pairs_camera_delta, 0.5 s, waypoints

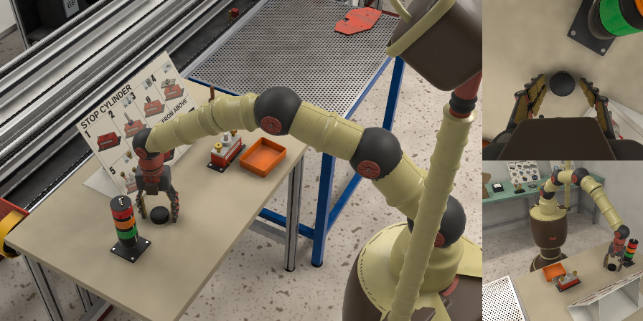R -240 154 1797, 1 72 70, -100 -1 3, 77. Base. Camera 1383, -2 -72 -70

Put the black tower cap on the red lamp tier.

position x=+0 y=+0 z=+0 rotation rx=+0.0 ry=-0.1 rz=+0.1 grip=-33
